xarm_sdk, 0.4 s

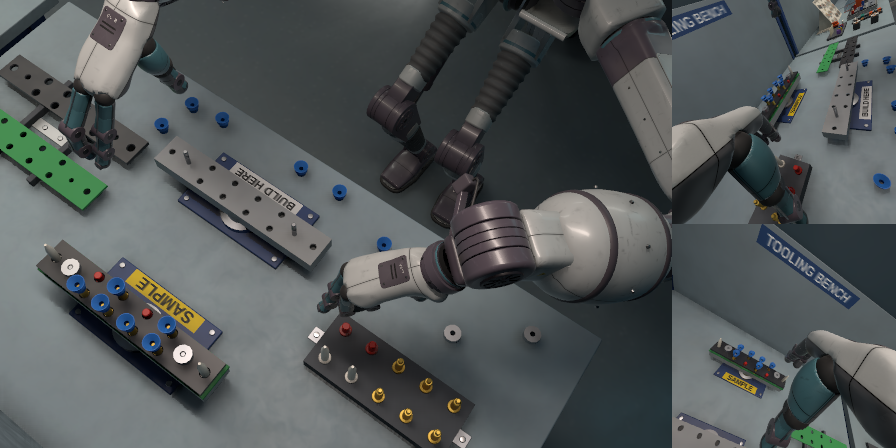R 837 -83 335, 0 0 -100, 100 0 0, 119, tips 21 -14 152, 30 130 154, 6 130 155. L 780 266 142, -2 -5 -100, -74 68 -2, 83, tips 21 14 152, 22 -125 154, 8 -55 93. Base. Camera 1088 428 1058, -36 -27 -89, -63 78 2
right.set_servo_cartesian([836.9, -83.1, 334.7, -180.0, 0.1, 90.0])
right.set_gripper_position(850)
right.move_thumb(21.3, -13.5, 151.9)
right.move_index(30.0, 129.5, 153.6)
right.move_middle(5.7, 130.2, 154.5)
left.set_servo_cartesian([779.7, 265.8, 142.1, -178.9, -3.2, -132.7])
left.set_gripper_position(596)
left.move_thumb(21.4, 13.8, 151.9)
left.move_index(22.0, -125.4, 154.1)
left.move_middle(8.1, -54.7, 92.8)
base.move(0.0, 0.0, 0.0)

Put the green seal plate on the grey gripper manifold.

right.set_servo_cartesian([836.8, -83.1, 335.2, -180.0, 0.0, 90.0])
left.set_servo_cartesian([795.7, 250.2, 138.5, -179.7, -0.5, -135.0])
left.move_thumb(21.4, 13.5, 151.9)
left.move_index(21.9, -129.6, 152.5)
left.move_middle(8.1, -54.7, 92.7)
base.move(0.1, 0.3, 0.0)
